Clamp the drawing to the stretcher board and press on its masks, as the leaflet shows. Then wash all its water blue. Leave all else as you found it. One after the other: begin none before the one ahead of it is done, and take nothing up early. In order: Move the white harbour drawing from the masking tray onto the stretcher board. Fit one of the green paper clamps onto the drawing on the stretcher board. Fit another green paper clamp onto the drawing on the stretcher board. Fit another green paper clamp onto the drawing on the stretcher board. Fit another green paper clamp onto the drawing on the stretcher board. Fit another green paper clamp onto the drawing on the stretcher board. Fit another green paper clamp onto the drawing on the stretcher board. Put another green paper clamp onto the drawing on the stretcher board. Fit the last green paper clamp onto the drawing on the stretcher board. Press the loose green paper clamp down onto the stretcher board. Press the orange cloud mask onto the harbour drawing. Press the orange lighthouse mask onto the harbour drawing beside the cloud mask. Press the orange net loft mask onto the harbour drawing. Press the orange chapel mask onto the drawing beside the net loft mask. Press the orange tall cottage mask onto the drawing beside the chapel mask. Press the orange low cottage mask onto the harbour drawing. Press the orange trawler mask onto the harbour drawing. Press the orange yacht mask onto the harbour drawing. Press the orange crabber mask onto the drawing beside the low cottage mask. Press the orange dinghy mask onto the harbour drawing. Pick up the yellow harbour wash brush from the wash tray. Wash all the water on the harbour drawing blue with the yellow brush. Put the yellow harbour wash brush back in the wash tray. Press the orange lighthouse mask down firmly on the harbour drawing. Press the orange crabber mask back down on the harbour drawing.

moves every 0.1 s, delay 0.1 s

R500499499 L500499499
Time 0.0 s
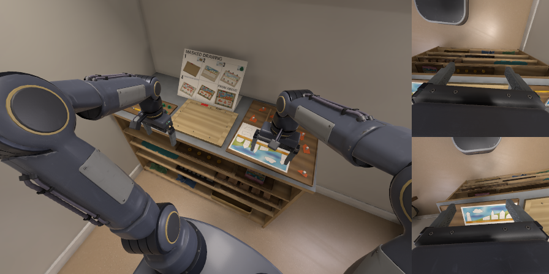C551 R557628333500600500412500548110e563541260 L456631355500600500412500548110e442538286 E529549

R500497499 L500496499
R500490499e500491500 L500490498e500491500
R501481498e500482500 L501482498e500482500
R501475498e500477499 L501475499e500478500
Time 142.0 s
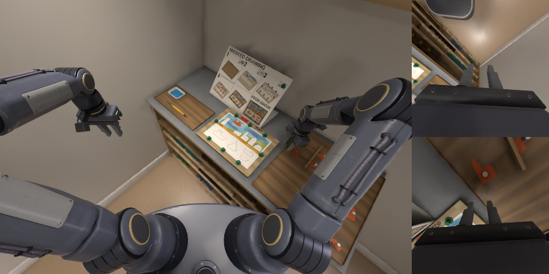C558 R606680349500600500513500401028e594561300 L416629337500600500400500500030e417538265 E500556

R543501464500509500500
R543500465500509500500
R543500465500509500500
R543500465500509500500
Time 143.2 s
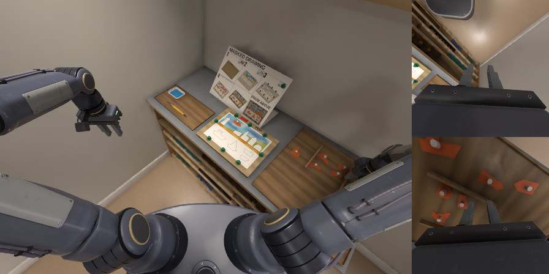C558 R660682306500600500473500404028e614566278 L416629337500600500400500500030e416539265 E500556

R515500487
R505499494
hold
hold
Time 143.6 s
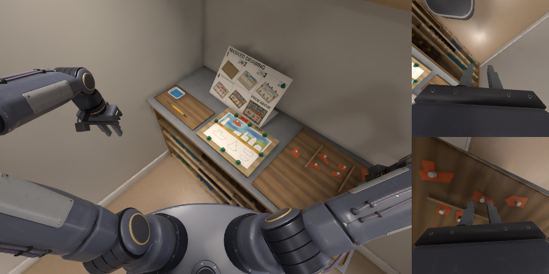C558 R666682301500600500469500405028e616568276 L416629337499600500400499500030e416539265 E500556

hold
hold
R499499500
hold
hold
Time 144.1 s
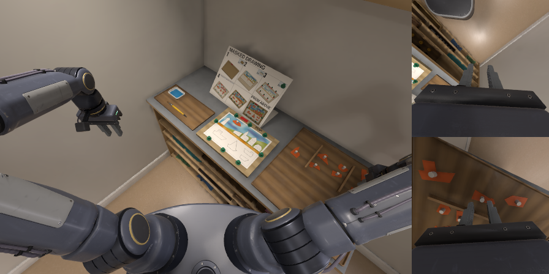C558 R666682301500600500469500405028e616568277 L416629337499600500400499500030e416539265 E500556

hold
R498507498
R497515497
R497519496
R498517496
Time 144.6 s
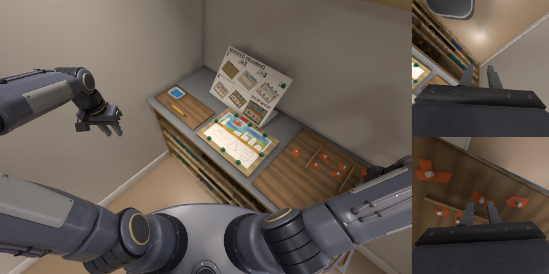C558 R665685301500600500469500405028e617569277 L416629337499600500400499500030e416539265 E500556

R498514497
R499511499
R499506499
hold
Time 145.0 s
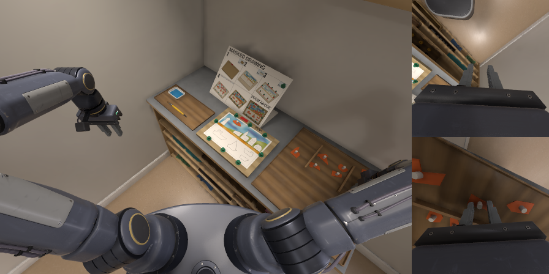C558 R665692300500600500469500405028e619574278 L416629337499600500400499500030e416539265 E500556

R499499499
R499499500500500500472
hold
hold
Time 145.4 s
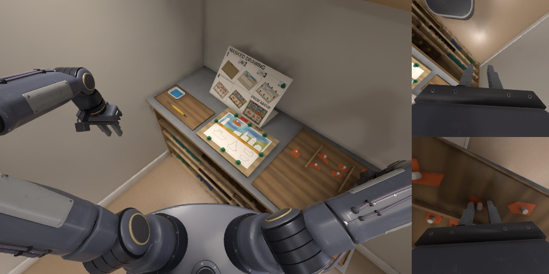C558 R665692300500600500469500405020e619574278 L416629337499600500400499500030e416539265 E500556

hold
hold
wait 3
R500487499
R498474500500501499500
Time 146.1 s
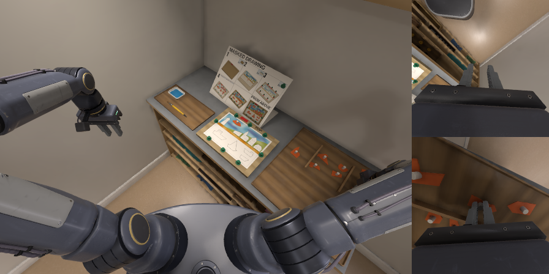C558 R665692300500600500469500405011e619572277 L416629337499600500400499500030e416539265 E500556

R491467505500506499500
R482468511500511500500
R470479521500519500500
R460492529500526501500
